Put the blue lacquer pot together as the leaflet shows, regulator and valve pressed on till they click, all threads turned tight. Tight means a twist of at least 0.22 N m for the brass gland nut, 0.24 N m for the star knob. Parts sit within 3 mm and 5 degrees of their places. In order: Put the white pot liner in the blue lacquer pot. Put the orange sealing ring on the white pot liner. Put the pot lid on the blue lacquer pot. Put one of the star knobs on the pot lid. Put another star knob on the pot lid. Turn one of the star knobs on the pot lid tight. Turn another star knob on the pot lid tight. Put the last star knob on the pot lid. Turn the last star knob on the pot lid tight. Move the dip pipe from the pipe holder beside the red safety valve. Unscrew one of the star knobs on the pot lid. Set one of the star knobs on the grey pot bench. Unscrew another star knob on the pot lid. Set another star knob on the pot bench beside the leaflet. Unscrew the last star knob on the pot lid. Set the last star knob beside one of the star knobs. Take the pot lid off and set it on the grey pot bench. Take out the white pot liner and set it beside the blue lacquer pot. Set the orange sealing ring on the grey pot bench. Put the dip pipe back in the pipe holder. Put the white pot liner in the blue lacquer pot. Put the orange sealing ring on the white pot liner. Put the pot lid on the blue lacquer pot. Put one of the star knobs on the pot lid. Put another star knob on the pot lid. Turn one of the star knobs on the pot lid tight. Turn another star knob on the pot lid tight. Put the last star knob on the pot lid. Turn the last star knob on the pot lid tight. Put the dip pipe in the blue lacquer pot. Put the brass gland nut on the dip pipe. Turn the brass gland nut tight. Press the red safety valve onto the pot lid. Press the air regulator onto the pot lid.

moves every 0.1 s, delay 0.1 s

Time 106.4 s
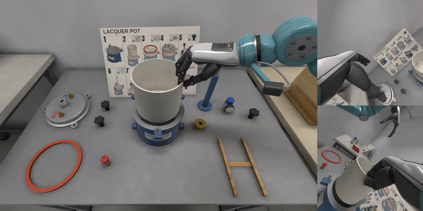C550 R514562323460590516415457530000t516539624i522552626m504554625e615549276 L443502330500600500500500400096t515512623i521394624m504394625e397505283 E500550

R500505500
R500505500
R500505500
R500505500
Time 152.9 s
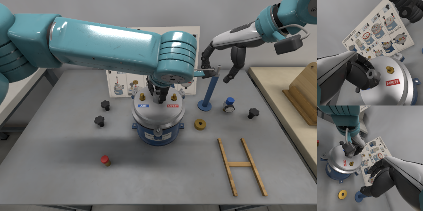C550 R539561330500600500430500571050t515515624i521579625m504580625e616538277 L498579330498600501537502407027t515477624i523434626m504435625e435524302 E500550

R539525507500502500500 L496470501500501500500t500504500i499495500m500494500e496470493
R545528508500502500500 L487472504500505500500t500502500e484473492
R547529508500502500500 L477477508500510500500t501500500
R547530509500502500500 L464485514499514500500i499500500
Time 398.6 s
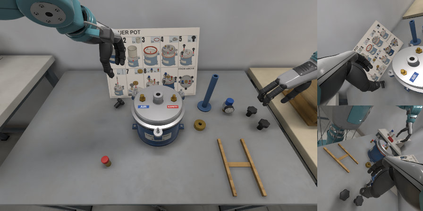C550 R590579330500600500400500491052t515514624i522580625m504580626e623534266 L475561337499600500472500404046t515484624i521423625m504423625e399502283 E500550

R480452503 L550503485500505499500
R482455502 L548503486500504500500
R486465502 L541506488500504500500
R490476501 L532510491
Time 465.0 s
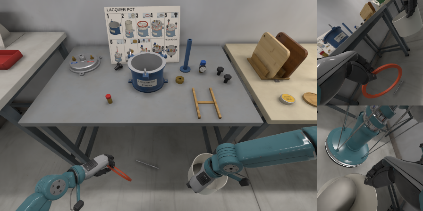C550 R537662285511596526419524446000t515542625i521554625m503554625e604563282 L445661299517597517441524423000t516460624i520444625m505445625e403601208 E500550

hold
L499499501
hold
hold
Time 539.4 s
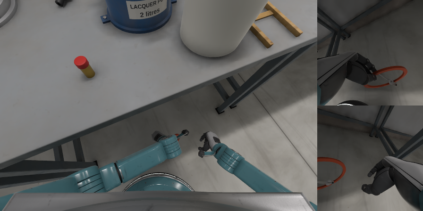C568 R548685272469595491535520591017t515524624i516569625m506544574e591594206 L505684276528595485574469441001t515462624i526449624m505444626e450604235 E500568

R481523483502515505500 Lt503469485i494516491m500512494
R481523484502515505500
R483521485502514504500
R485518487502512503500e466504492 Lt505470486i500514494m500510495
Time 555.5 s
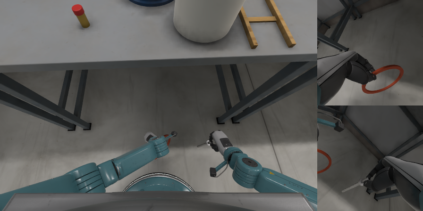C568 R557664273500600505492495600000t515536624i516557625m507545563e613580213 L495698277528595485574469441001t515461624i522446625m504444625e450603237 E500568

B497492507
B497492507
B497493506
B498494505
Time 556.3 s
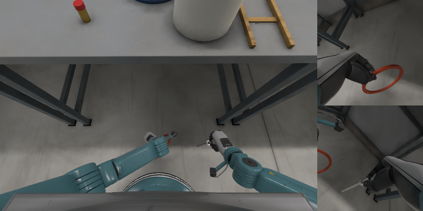C568 R557664273500600505492495600000t515536624i516557625m507545563e613580213 L495698277528595485574469441001t515461624i522446625m504444625e449604237 E500568

hold
hold
hold
hold
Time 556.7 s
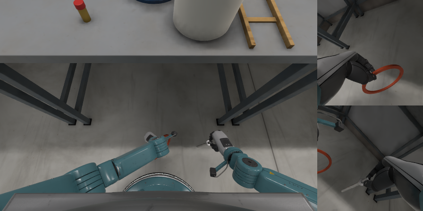C568 R557664273500600505492495600000t515536624i516557625m507545563e613580213 L495698277528595485574469441001t515461624i522446625m504444625e449603237 E500568

L496496498
L492491496e487503488
L486486494e482504480
L482482493e479504476
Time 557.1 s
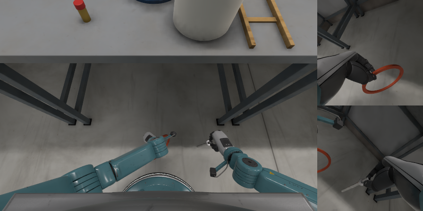C568 R557664273500600505492495600000t515536624i516557625m507545563e613580213 L493696276528595485574469441001t515461624i522446625m504444625e444605232 E500568

L480481492e478502474
L480481493e479501478
L484484494
L489489495
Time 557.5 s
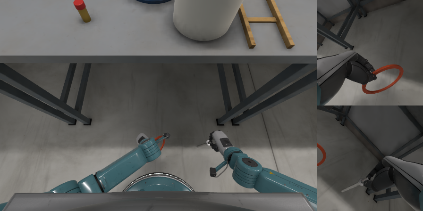C568 R557665273500600505492495600000t515536624i516557625m507545563e613580213 L485688273528595485574468441001t516461624i522446625m504445625e435605223 E500568

L495494498
L498498499
hold
hold
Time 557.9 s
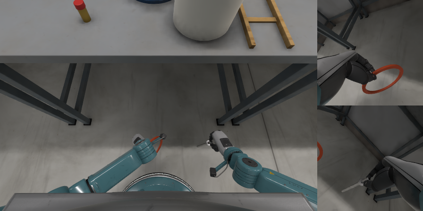C568 R557665273500600505492495600000t515536624i516557625m507545563e613580213 L482685272528595485574469441001t516461624i522446625m504445625e434605222 E500568

hold
hold
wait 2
R500499500
Re498500497
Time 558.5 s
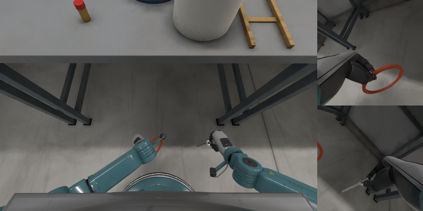C568 R557664273500600505492495600000t515536624i516557625m507545563e613580213 L482685272528595485574469441001t516461624i522446625m504445625e434605222 E500568

R500499500 L500499500
R500499500
R500499500 L500499500
R500498500e498500496
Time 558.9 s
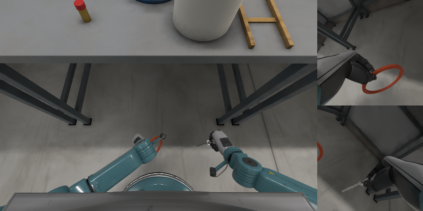C568 R557664273500600505492495600000t515536624i516557625m507545563e613580212 L483685272528595485574469441001t516461624i522446625m504445625e434605222 E500568

R500498500e497500495 L500498500
Re498499496
R501499500 L500498500
R500498500
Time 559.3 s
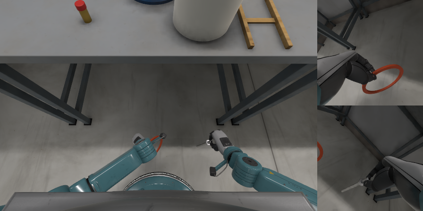C568 R557665274500600505492495600000t515536624i516557625m507545563e612580211 L483685273528595485574469441001t516461624i522446625m504445625e434605223 E500568

R500498500e499499497 L500498500
R500498500e498499496 L500498500
R500498500e498499497 L500498500
R500498500e499498498 L500498500
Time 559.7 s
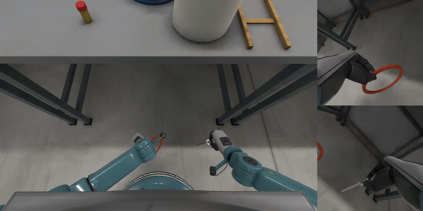C568 R557665274500600505492495600000t515536624i516557625m507545563e611581211 L482686273528595485574469441001t516461624i522446625m504445625e434605223 E500568

R500497500e499498498 L500497500
R500497500e499498498 L500497500
R500497500e499499498 L500498500
R500497500e499498498 L500498500
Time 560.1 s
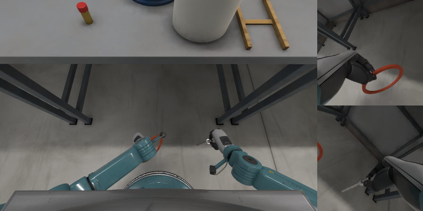C568 R557665275500600505492495600000t515536624i516557625m507545563e611581210 L482686274528595485574469441001t516461624i522446625m504445625e434605224 E500568

R500497500e499498498 L500497500
R500497500e498498498 L500496500
R500497500e498498498 L500497500
R500497500e499498498 L500497500
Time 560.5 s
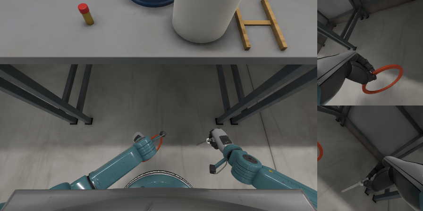C568 R557665276500600505492495600000t515536624i516557625m507545563e610582210 L482686275528595485574468441001t516461624i522446625m504445625e434605224 E500568

R500497500e499498498 L500497500
R500497500e499498497 L500497500
R500496500e499497497 L500496500
R500496500e499497498 L500496500
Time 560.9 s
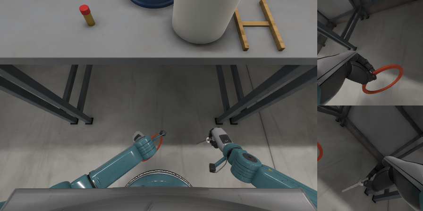C568 R557665277500600505492495600000t515536624i516557625m507545563e610582210 L483686276528595485574469441001t516461624i522446625m504445625e434606225 E500568

R500496500e499497498 L500496500
R500497500e499497498 L500497500
R500496500t501512496i503485494e499497498 L500496500
R500496500e499497498 L500496501
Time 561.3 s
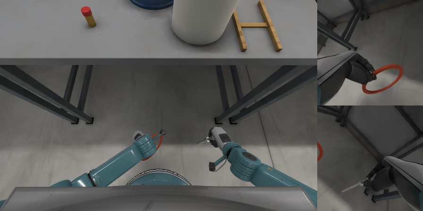C568 R557665278500600505492495600000t515536624i516557625m507545563e609583211 L483686277528595485574468441001t516461624i522446625m504445625e434606226 E500568

R500496500e499497498 L500496500
R500496500e499497498 L500495500
R500495500e499497497 L500495500
R500495500e499497497 L500496500
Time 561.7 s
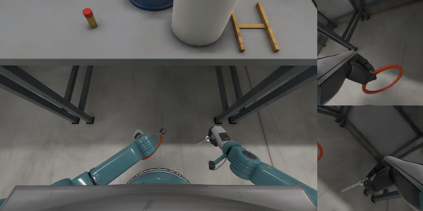C568 R557665279500600505492495600000t515536624i517557625m507545563e609583210 L483686278528595485574469441001t516461624i522446625m504445625e434606227 E500568

R500495500e499496498 L500496500
R500495500e499496498 L500495500
R500496500e499496498 L500495500
R500496500e499497498 L500496500
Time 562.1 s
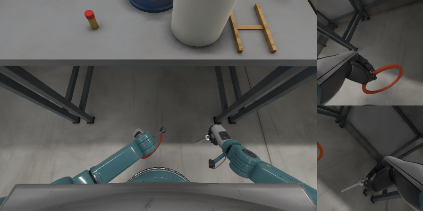C568 R557665280500600505492495600000t515536624i517557625m507545563e608584211 L483686279528595485574469441001t516461624i522446625m504445625e435606228 E500568

R500495500e499496498 L500496500
R500495500e499496498 L500495500
R500495500e498496498 L500495500
R500495500e498497498 L500495500
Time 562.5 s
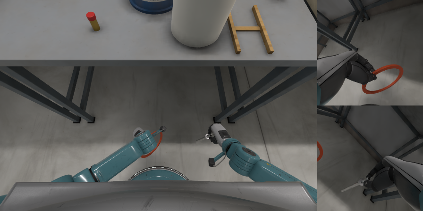C568 R557666281500600505492495600000t515536624i517557625m507545563e608584211 L483687280528595485574469441001t516461624i522446625m504445625e435606229 E500568

R500494500e499496498 L500495500
R500495500e499496498 L500495500
R500495500e499496498 L500494500
R500495500e499496498 L500494500
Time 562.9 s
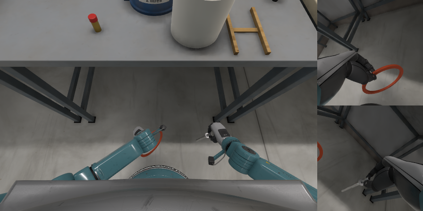C568 R557666283500600505492495600000t515536624i517557625m507545563e607585211 L483687282528595485574468441001t516461624i522446625m504445625e435606230 E500568

R500494500e499496498 L499495500
R500494500e499496498 L499495500
R500494500e499496498 L500495500
R500495500e499495498 L500494500e501494500
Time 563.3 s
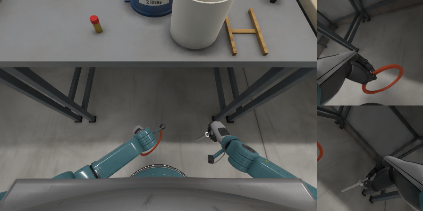C568 R557665284500600505492495600000t515536624i517557625m507545563e607586212 L482687283528595485574469441001t516461624i522446625m504445625e435606231 E500568

R500495500e498495498 L500494500e501494499
R500495500e498496498 L500494500e501494499
R500494500e499496498 L500495499e501494499
R500494499t502513496e499495498 L500495499e501494499
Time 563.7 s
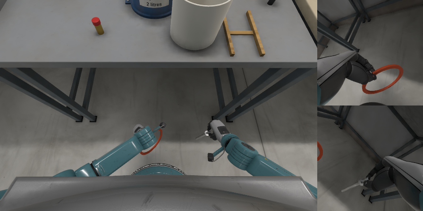C568 R557666285500600505492495600000t515536624i517557625m507545563e606586212 L482687284528595485574469441001t516461624i522446625m504445625e435606232 E500568

R500494499e499495498 L500494500e501494499
R500495500e499496498 L500494500e501495499
R500494500e499496498 L500494500e501495499
R500494500e499495498 L500494500e501494499
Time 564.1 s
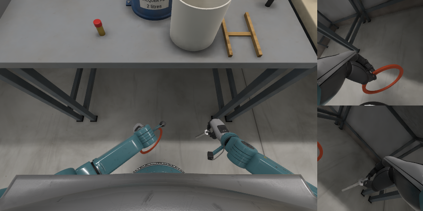C568 R557666286500600505492495600000t516536624i517557625m507545563e606587213 L482687286528595485574469441001t516461624i522446625m504445625e436606233 E500568

R500494500e499495498 L500494500e502494499
R500494501e499495499 L500494500e502494499
R500494500e499495498 L500494500e502494499
R500494500e499495498 L500494500e501494499
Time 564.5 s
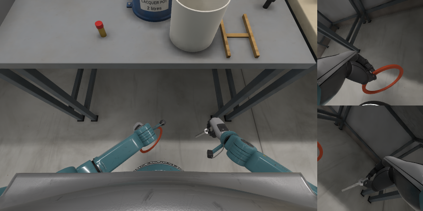C568 R557666288500600505492495600000t516536624i517557625m507545563e605587214 L482687287528595485574469441001t516461624i522446625m504445625e436606234 E500568

R500494500e499496498 L500494500e501494499
R500494501e499496498 L500494500e501494499
R500494500e499495498 L500494500e502494499
R500494499e499495498 L500494500e502494498
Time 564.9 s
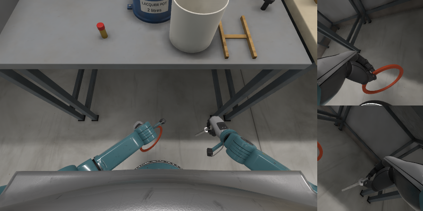C568 R557666290500600505492495600000t516536624i517557625m507545563e605588214 L482687289528595485574468441001t516461624i522446625m504445625e437606235 E500568

R500494500e499495498 L500494500e501494499
R500494500e499495498 L500494500e501494499
R500494500e499495498 L500494500e501494499
R500494500e499495498 L500494500e502494499
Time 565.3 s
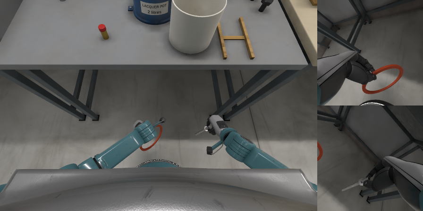C568 R557667291500600505492495600000t516536624i517557625m507545563e604589215 L482687290528595485574469441001t516461624i522446625m504445625e437607236 E500568

R500494500e499495499 L500494500e501494499
R500494500e499495499 L500494500e501494499
R500494500e499496498 L500495500e501494499
R500494500e499496498 L500495500e502494499
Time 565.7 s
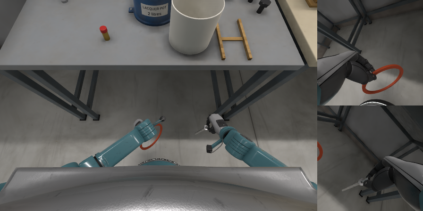C568 R557667292500600505492495600000t516536624i517557625m507545563e604589216 L482688291528595485574469441001t516461624i522446625m504445625e438606237 E500568

R500494500e499495498 L500494500e502494498
R500494500e499495499 L500494500e501494498
R500494500e499495498 L500494500e501494499
R500494500e499495498 L500494500e501494499
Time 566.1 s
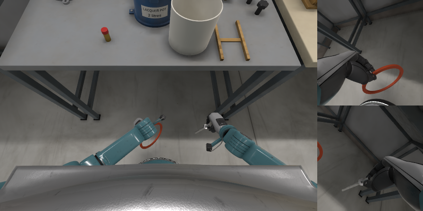C568 R557667294500600505492495600000t516536624i517557625m507545563e603590216 L482688293528595485574469441001t516461624i522446625m504445625e438606238 E500568

R500494500e499495498 L500494500e501494499
R500494500e499496499 L500494500e501494499
R500494500e499496499 L500494500e501495499
R500495500e499496499 L500494500e501494499
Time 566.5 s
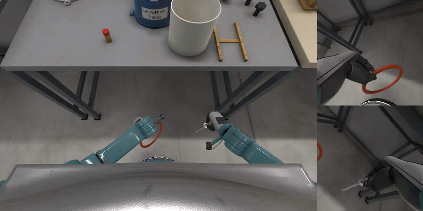C568 R557667295500600505492495600000t516536624i517557625m507545563e603590217 L482688294528595485574468441001t516461624i522446625m504445625e439606238 E500568

R499495500e499496498 L500495500e501494499
R499494500t503513496i501486495e499495498 L500495500e501494499
R500494499e499495498 L500495500e501494499
R501494500e499495498 L500494500e501494499
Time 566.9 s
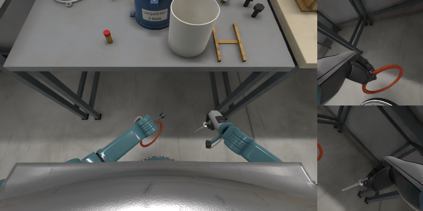C568 R557667296500600505492495600000t518536624i516557625m507545563e602591218 L482688295528595485574469441001t516461624i522446625m504445625e440607239 E500568

R500495500e499496499 L500494500e501495499
R500495500e499496499 L500494500e501495499
R500495500e499496499 L500495500e501495499
R500494500t499513496e499496499 L500495500e501494499
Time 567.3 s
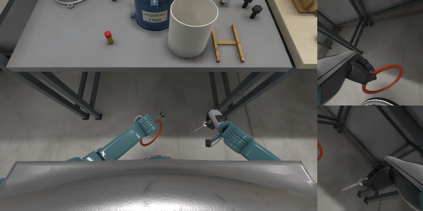C568 R557667297500600505492495600000t518536624i516557625m507545563e602591218 L482688296528595485574469441001t516461624i522446625m504445625e440606240 E500568

R500494500e499496499 L500495500e501495499
R500495500e499496499 L500495500e501495499
R500495500e499496499 L500495500e501495499
R500495500e499496499 L500495500t504471486m501511494e501495500
